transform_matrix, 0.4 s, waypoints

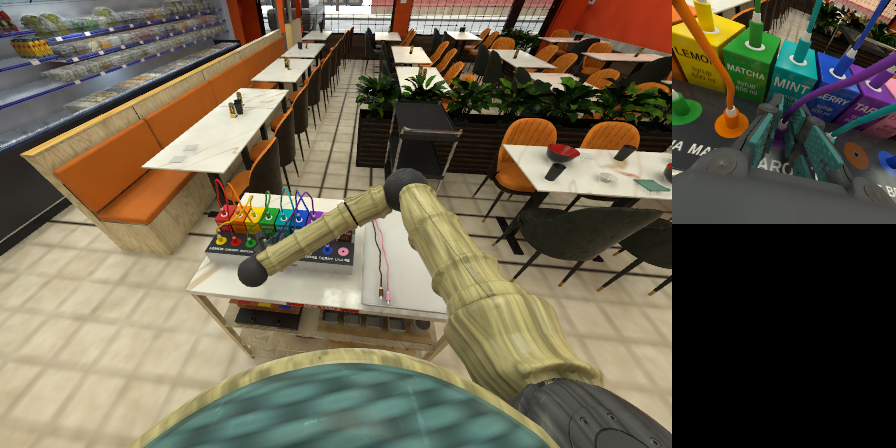R 738 82 1003, 85 -27 -45, -30 -95 0, 14. Base. Head -11 46. Camera 129 -16 1689, 68 -14 -72, -19 -98 0
matrix: 0.428 -0.300 0.852 0.738 -0.130 -0.954 -0.270 0.082 0.894 0.005 -0.448 1.003; gripper: 0.014
base: 0.000 0.000 0.000
head: -0.196 0.801

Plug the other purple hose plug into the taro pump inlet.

matrix: 0.428 -0.300 0.852 0.738 -0.130 -0.954 -0.270 0.082 0.894 0.005 -0.448 1.002; gripper: 0.027
